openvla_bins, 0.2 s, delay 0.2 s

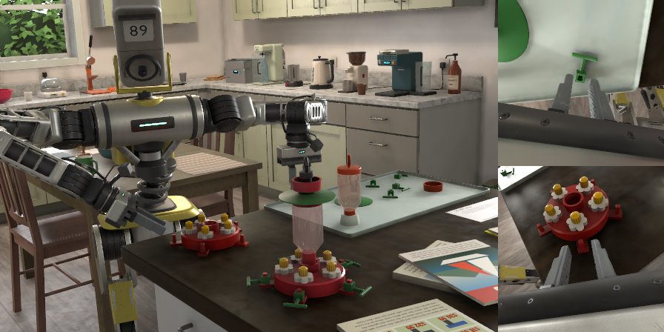R -202 137 1397, 84 49 24, 16 20 -97, 31. L 138 62 1682, 4 97 22, -96 10 -26, 25. Base. Camera 486, -5 -97 -22

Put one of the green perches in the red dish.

128 128 128 128 128 128 73 128 128 128 128 128 128 58 128 128 128
